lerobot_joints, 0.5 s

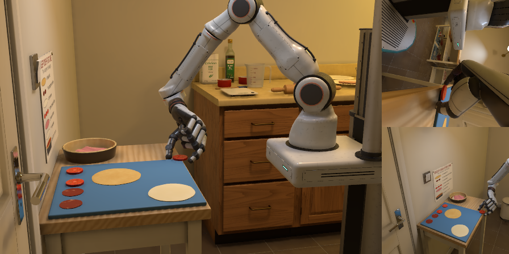R joints 33 36 107 -106 -107 -4, 493 -51 19, 44 65 -62, -83 56 0, 38, tips 21 26 177, 21 107 178, 9 61 105, -14 58 93, -30 55 85. Torso joints 507. Base. Camera 630 1332 451, -12 -97 -23, -99 13 -1
{"j1.pos": 32.8, "j2.pos": 35.8, "j3.pos": 106.6, "j4.pos": -106.3, "j5.pos": -106.7, "j6.pos": -4.3, "grip.pos": 28, "thumb_x.pos": 21.5, "thumb_y.pos": 25.6, "thumb_z.pos": 176.5, "index_x.pos": 21.5, "index_y.pos": 107.5, "index_z.pos": 178.0, "middle_x.pos": 9.0, "middle_y.pos": 61.5, "middle_z.pos": 105.2, "ring_x.pos": -13.8, "ring_y.pos": 57.6, "ring_z.pos": 93.4, "little_x.pos": -30.2, "little_y.pos": 55.5, "little_z.pos": 84.8, "t1.pos": 506.8, "forward.pos": 0.0, "left.pos": 0.0, "turn_left.pos": 0.0}

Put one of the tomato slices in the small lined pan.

{"j1.pos": 32.8, "j2.pos": 35.7, "j3.pos": 106.8, "j4.pos": -106.4, "j5.pos": -106.5, "j6.pos": -4.4, "grip.pos": 22, "thumb_x.pos": 21.0, "thumb_y.pos": 30.3, "thumb_z.pos": 176.6, "index_x.pos": 21.5, "index_y.pos": 103.0, "index_z.pos": 178.1, "middle_x.pos": 9.0, "middle_y.pos": 61.5, "middle_z.pos": 105.4, "ring_x.pos": -13.9, "ring_y.pos": 57.6, "ring_z.pos": 92.9, "little_x.pos": -29.9, "little_y.pos": 55.5, "little_z.pos": 84.4, "t1.pos": 506.8, "forward.pos": -0.1, "left.pos": 0.1, "turn_left.pos": 0.0}
